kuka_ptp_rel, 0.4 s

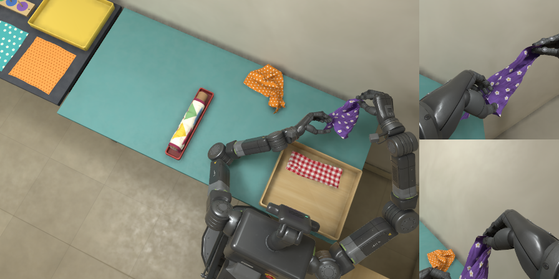R joints 120 30 -62 71 88 -55 27, 634 -62 492, 36 58 -73, 75 28 59, 0, tips 14 38 126, 21 49 125, 4 48 126, -12 47 122, -27 49 109. L joints 63 21 -36 114 28 -51 108, 573 -28 306, 26 -96 -7, -96 -25 -11, 30, tips 15 -24 125, 21 -69 125, 4 -70 125, -13 -70 122, -28 -72 110. Torso joints 186. Base. Camera -42 231 1626, 25 11 -96, 43 -90 1

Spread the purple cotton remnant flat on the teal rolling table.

L: PTP_REL {A1 0.68, A2 -3.47, A3 -1.28, A4 2.27, A5 -10.44, A6 -9.79, A7 3.02}
L: GRIP(25.5)
L: SET_thumb({thumb_x -0.1, thumb_y -4.7, thumb_z -0.9})
L: SET_middle({middle_x 0.0, middle_y 2.6, middle_z -0.1})
L: SET_ring({ring_x 0.0, ring_y 5.7, ring_z 0.1})
L: SET_little({little_x -0.2, little_y 5.9, little_z -1.0})
